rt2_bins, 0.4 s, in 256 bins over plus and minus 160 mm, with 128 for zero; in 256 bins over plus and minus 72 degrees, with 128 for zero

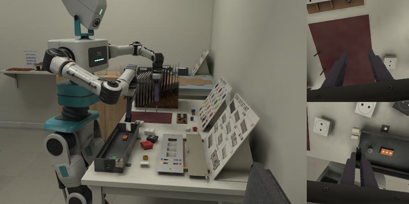R 289 51 114, -12 10 -99, 21 -97 -12, 11. L 375 326 150, 0 0 -100, 18 -98 0, 50. Base. Camera 822 -1288 579, -27 93 -26, 96 28 1

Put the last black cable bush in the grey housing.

0 127 128 124 128 128 128 255 128 128 128 128 128 128 156 128 128 128
